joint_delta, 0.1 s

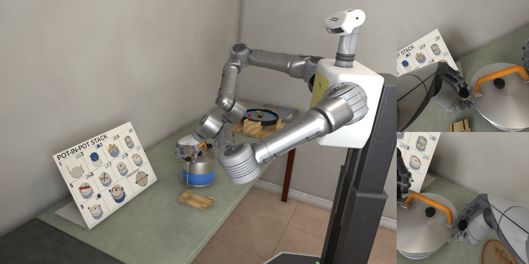R joints 85 50 -103 117 -137 77 -46, 548 -168 140, 7 12 -99, 85 -52 0, 31, tips 15 27 134, 26 74 135, 7 74 135, -11 43 71. L joints 57 35 -75 108 28 -67 80, 626 -8 141, -4 -14 -99, -97 24 1, 31, tips 15 -27 134, 25 -74 135, 7 -74 135, -11 -43 71. Torso joints 795. Base. Camera 439 1290 822, 10 -92 -39, -99 -13 4

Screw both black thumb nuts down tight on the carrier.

R514543471521446381385495t500503500i500496500m500496500r500500499 L477451518495438359640495t501497500i500504500m500504500r500500499 B500500500
